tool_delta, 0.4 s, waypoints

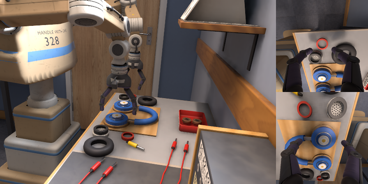R -55 357 778, 0 100 0, -99 0 16, 113, tips 0 -65 147, 0 64 147. L -5 363 1085, 0 100 0, 99 0 -16, 54, tips 0 36 146, 0 -35 146. Base. Camera 419, 2 34 94, 100 -6 0

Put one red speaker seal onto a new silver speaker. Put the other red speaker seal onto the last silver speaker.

R562456499500500500475t500509500i500483499 L499500503500500500502t500501500i500499500
